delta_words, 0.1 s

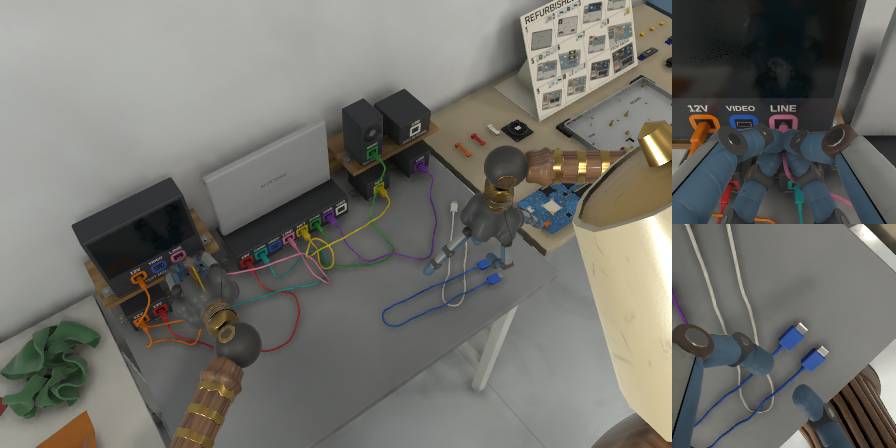R 284 1114 754, 0 100 0, 41 0 -91, 32, tips 0 -26 163, 146 0 157, 0 25 163, -146 0 158. L -367 1019 668, -53 31 79, 46 -67 58, 3, tips 0 10 177, 10 0 177, 1 -12 179, -12 2 178. Base. Camera 1184, -4 80 60, 100 5 0

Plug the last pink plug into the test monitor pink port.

R right 0 open 1t500500500i501500499m500500500r500500500 L left 6 down 1 away 6 tipaway 0 close 3t500492495i486500492m499516490r516498491 B500500500
